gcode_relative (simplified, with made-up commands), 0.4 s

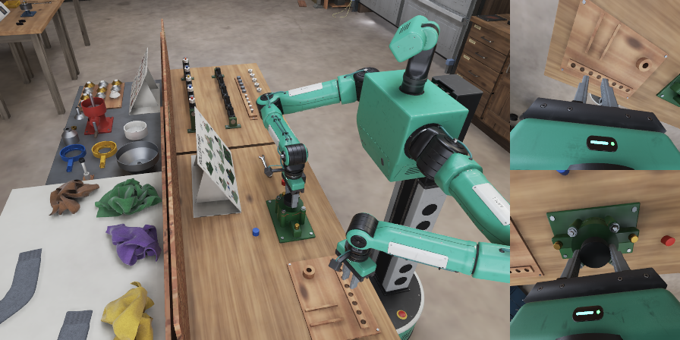R 450 18 110, -1 -1 -100, 7 -100 1, 54. L 402 432 156, 0 0 -100, 27 -96 0, 24. Base. Camera 818 1016 1083, -17 -76 -62, -98 22 1

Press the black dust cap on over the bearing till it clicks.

T1 G91 G1 X-0.6 Y-0.3 Z-3.2 A0.0 B0.0 C0.0 S44.6
